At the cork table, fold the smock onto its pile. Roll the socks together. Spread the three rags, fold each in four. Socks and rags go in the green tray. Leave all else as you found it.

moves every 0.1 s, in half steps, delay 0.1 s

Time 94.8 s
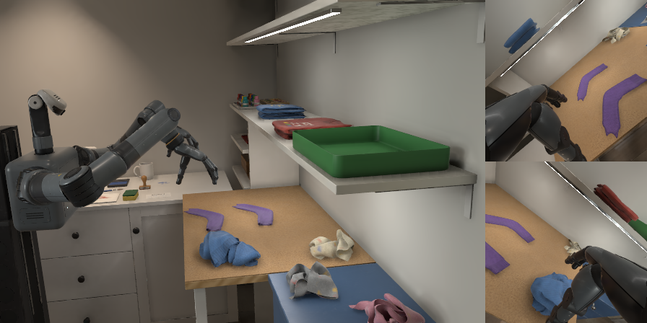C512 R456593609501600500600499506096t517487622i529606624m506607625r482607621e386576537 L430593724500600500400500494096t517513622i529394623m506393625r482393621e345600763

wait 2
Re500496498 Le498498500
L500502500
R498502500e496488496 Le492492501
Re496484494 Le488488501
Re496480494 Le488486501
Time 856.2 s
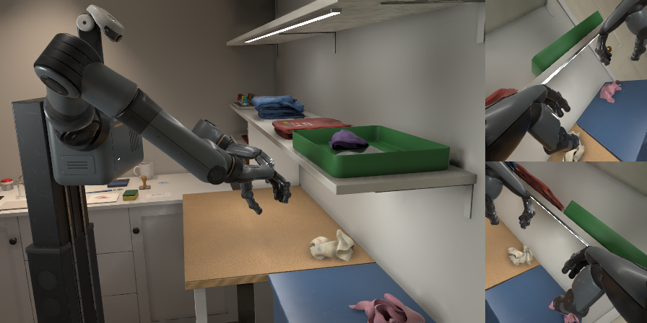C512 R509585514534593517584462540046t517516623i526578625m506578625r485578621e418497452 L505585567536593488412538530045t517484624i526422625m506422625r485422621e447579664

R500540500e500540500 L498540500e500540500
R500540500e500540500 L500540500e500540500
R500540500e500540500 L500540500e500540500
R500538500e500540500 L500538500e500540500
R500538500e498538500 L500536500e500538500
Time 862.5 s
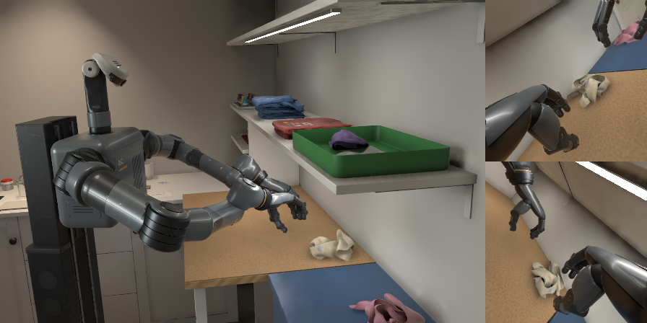C512 R530621574541590515570459558046t517516623i526578625m506578625r485578621e451585473 L532631628524597492408526530045t517484624i526422625m506422625r485422621e425580692

R489528507503498518500e480564525
R492524505503498514500e481550521
R494518504503496510500e485538517
R494510502501498508500e489524511
R496504500e496510506
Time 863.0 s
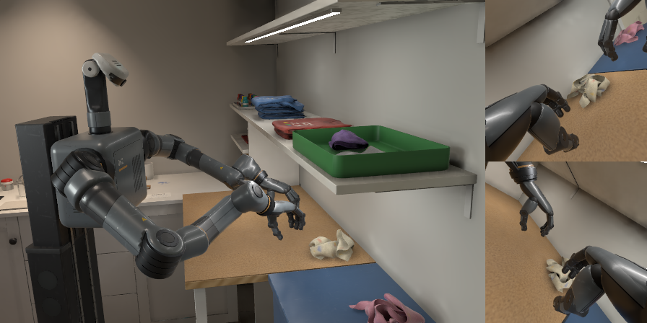C512 R528629576526595519574468559046t517516623i526578625m506578625r485578621e446601480 L532631628524597492408526531045t517484624i526422625m506422625r485422621e425580692

Re498502502
hold
hold
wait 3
R500500498
hold
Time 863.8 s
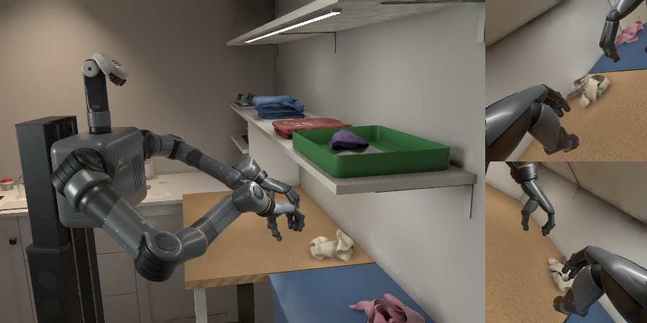C512 R527629576524595519575469559046t517516623i526578625m506578625r485578621e445602481 L531631628524597492408526531045t517484624i526422625m506422625r485422621e425580692

R498500498502498500500
hold
R500500500500500500500
R500500498
R503500492500502500500
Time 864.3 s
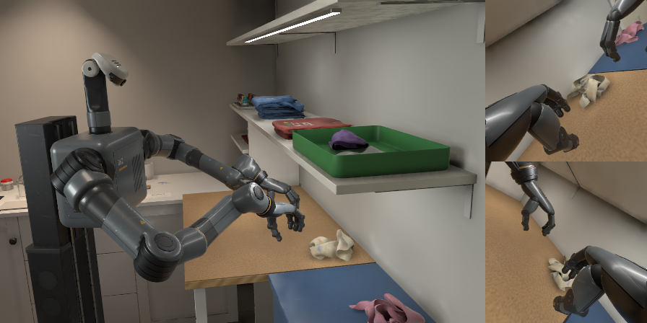C512 R527629576524595519574469559046t517516623i526578625m506578625r485578621e445602480 L531631628524597492408526531045t517484624i526422625m506422625r485422621e425580692

R507500482500504498500
R514500471502508498500
R519502461502510498500
R527504454500514498500
R535504450500518498500
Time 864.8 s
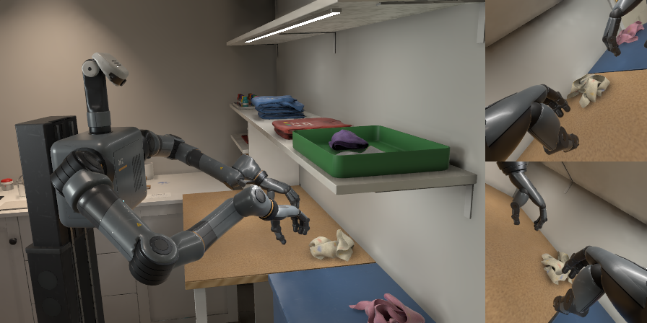C512 R530630570526595519577468555046t517516623i526578625m506578625r485578621e443603478 L531631628524597492408526531045t517484624i526422625m506422625r485422621e425580692

R543506453502518498500
R549508457500520498500
R552510465500520498500
R556512472500520498500
R550512479500516500500
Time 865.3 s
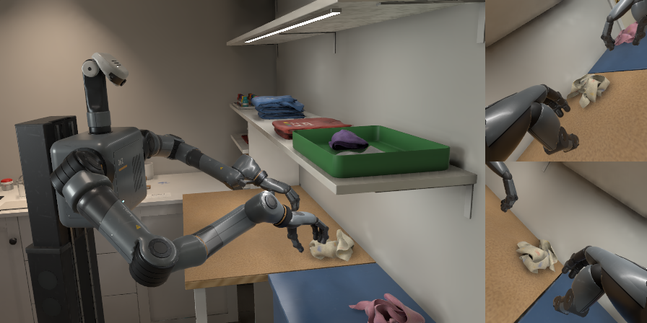C512 R544632557531594514586466539046t517516623i526578625m506578625r485578621e442605479 L531631628524597492408526531045t517484624i526422625m506422625r485422621e425580692

R541510487500514500500
R533508492500510498500
R522506496500506498500
R512502497498504500500
hold
